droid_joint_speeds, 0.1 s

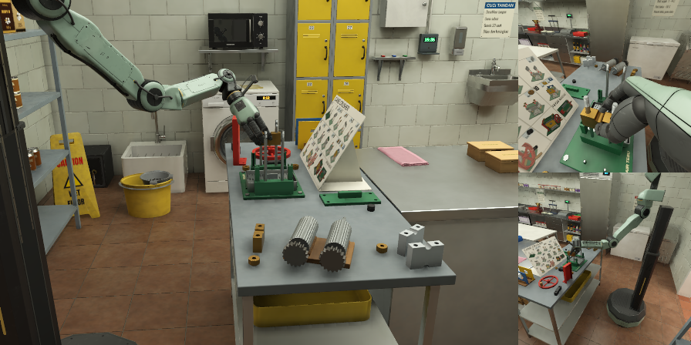R joints -42 39 59 -49 -99 135, 695 296 1024, 55 0 -83, 0 -100 0, 18, tips 19 36 148, 27 73 150, 5 74 150, -16 74 145. Torso joints 773. Base. Camera 517 -1319 1460, 9 94 -33, 100 -9 0

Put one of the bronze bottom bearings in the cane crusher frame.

[0.00, 0.01, -0.31, 0.03, 0.20, 0.23, 0.97, 0.000, 0.000, 0.000, 0.000, 0.000, 0.000, 0.000, 0.000, 0.000, 0.000, 0.000, 0.000, 0.000, 0.000, 0.000, 0.00]
